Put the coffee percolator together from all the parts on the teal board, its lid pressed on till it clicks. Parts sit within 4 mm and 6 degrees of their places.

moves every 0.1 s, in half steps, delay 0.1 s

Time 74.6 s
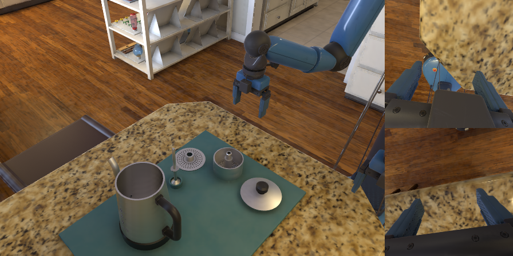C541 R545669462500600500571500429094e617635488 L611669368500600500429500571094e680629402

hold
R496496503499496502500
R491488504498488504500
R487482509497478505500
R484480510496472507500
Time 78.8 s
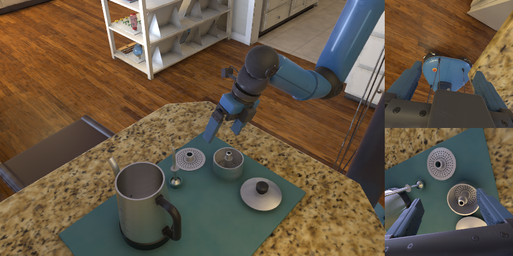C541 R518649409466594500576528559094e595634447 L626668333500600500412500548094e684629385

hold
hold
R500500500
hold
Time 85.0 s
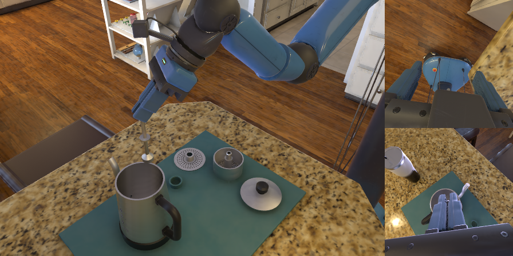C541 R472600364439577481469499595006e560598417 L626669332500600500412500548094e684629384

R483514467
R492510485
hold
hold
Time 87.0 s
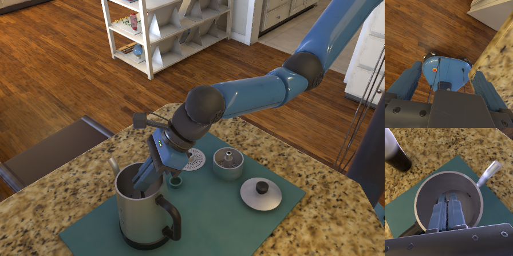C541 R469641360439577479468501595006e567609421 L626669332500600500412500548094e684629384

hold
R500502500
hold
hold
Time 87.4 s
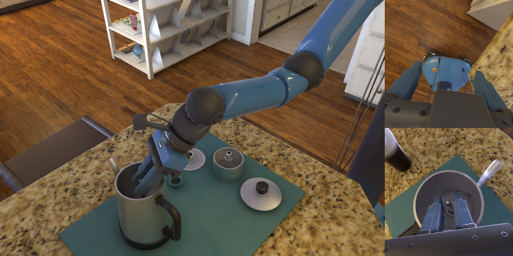C541 R469642360439577479468501595021e567609421 L626669332500600500412500548094e684629384

hold
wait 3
R501478503
R504456504502500501524
R515452514
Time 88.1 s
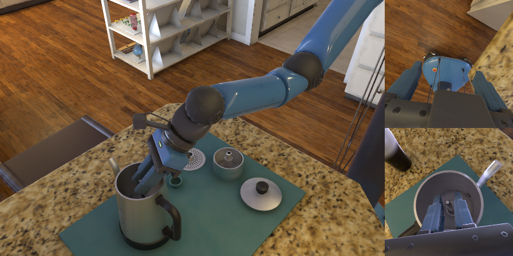C541 R470640360439577479468501595021e567609421 L626669332500600500412500548094e684629384

R531460527
R552474544
R567488558
R573504564
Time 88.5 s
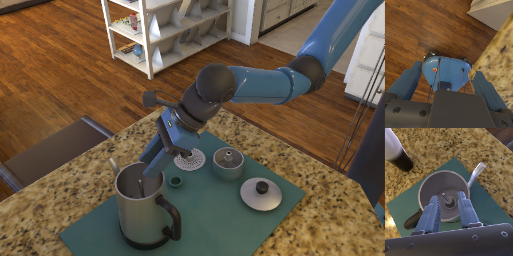C541 R478631367439577480468500595045e573617427 L626669332500600500412500548094e683629384

R575514565
R575526565
R573534564
R571540563
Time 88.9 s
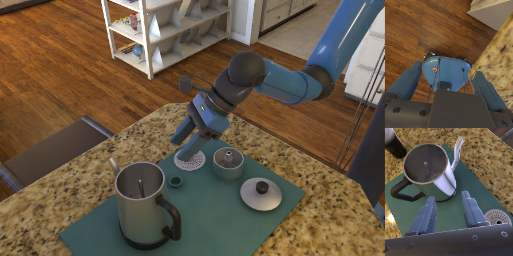C541 R493634379439576480468500595045e584627435 L626669332500600500412500548094e683629384

R571540560
R571540560
R571540560
R567540558
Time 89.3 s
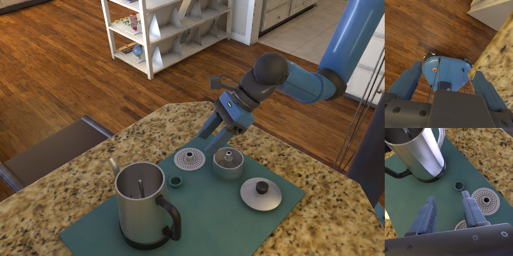C541 R508642393439576480468500595045e599635448 L626669332500600500412500548094e683629384

R561540553
R542536537
R522530518
R508518506
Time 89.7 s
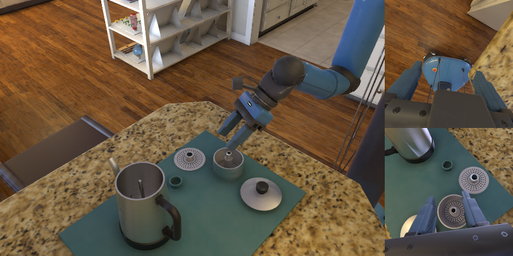C541 R521650404439577480468500595045e614639460 L626669332500600500412500548094e683629384

hold
hold
hold
R502514501499502502484
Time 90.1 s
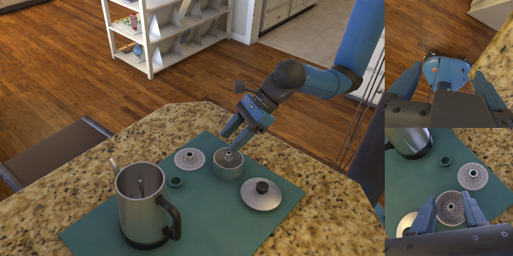C541 R522653405439577480468500595045e616639461 L626669332500600500412500548094e684629384

R500530500
R500540500
R500542500
R500532500
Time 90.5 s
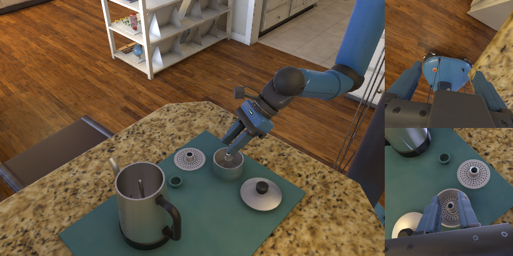C541 R522658405438576480469500595029e618639463 L626669332500600500412500548094e684629384

R500518500
R500510500
R502506501500500500470
R502504501
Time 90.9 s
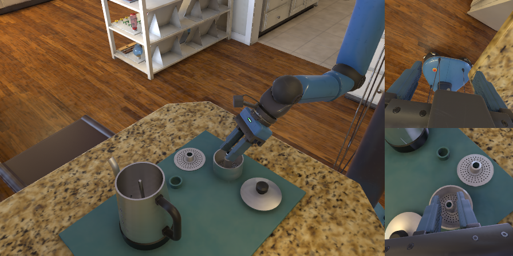C541 R522663404438576480469500595029e619639464 L626669332500600500412500548094e684629384

R500502500
R500502500
hold
hold
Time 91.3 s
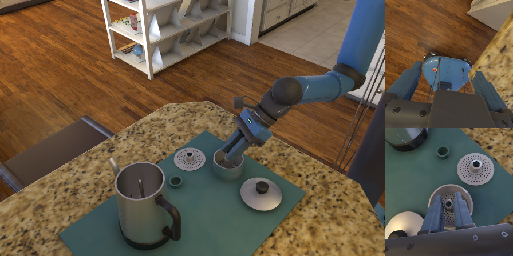C541 R522664404438576480469500595015e619639464 L626669332500600500412500548094e684629384

hold
hold
R497476496
R489450490
R471432474
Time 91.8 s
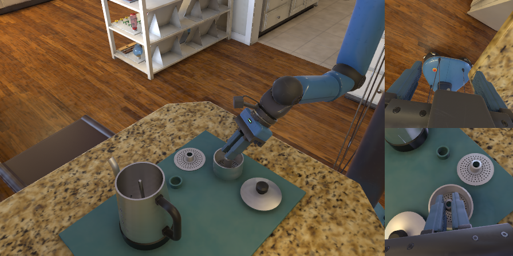C541 R521661404438576480469500595015e617639462 L626669332500600500412500548094e684629384

R454426461
R445422454
R444422452
R444420452
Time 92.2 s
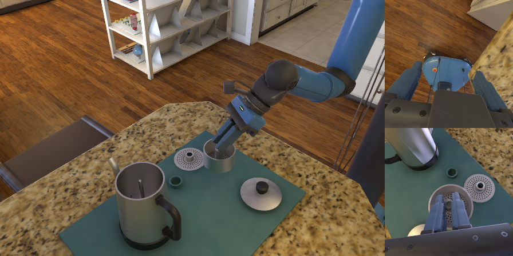C541 R511645395438576480469500595015e601636449 L626669332500600500412500548094e684629384

R445420454
R445420454
R446422452
R442424451
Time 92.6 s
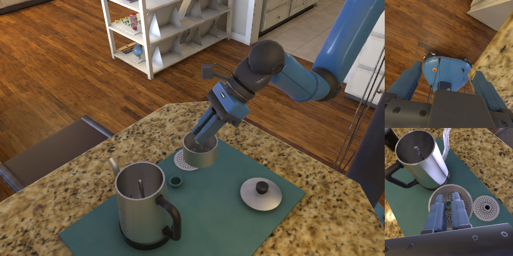C541 R499627385438576480469500595015e584627436 L626669332500600500412500548094e684629384

R439430447
R433454442
R427480436
R423498435
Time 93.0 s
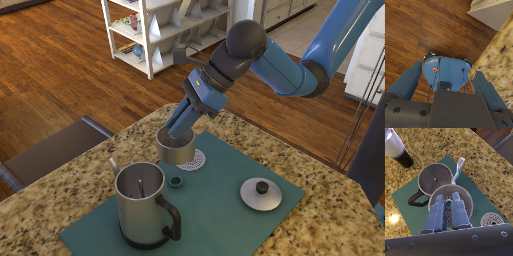C541 R486616374439577481469500595015e573617426 L626669332500600500412500548094e684629384

R428506439
R449512454
R470514471
R487510487
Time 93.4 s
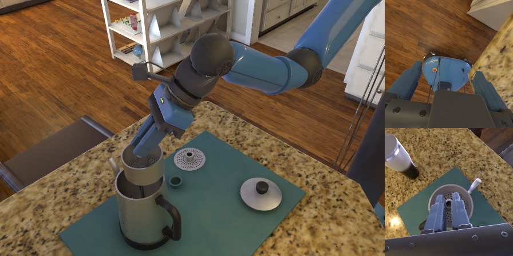C541 R470617360439577481469499595015e563603418 L626669332500600500412500548094e684629384

hold
hold
hold
R502510501499500497500
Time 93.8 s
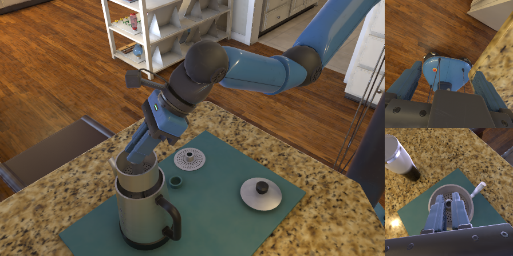C541 R469618359438576480469500595015e563603418 L626669332500600500412500548094e684629384

R502520501499498497500
R499526502
R499528502
R502534501
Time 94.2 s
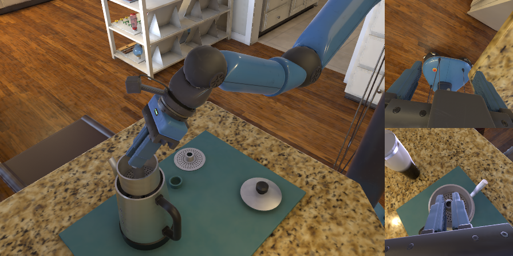C541 R469622359439577479468500595015e564604419 L626669332500600500412500548094e684629384

R502542501
R502550501
R500554500
R500546500
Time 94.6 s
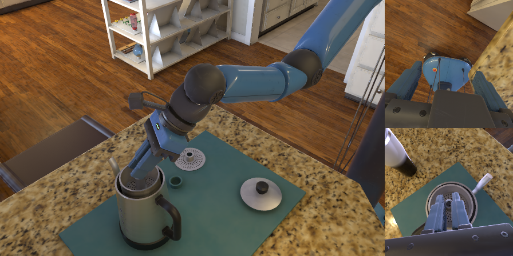C541 R469633360439577479468501595015e566607421 L626669332500600500412500548094e684629384

R502534501
R502520501
R500508500500500500514
R502502501
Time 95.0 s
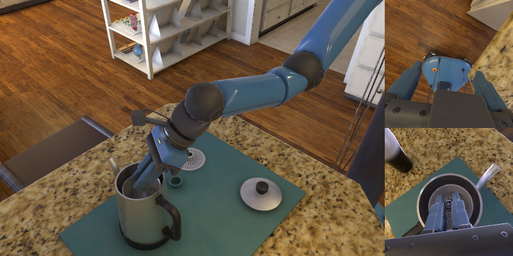C541 R469639359439577479468500595015e566608421 L626669332500600500412500548094e684629384

R502504501
hold
hold
hold
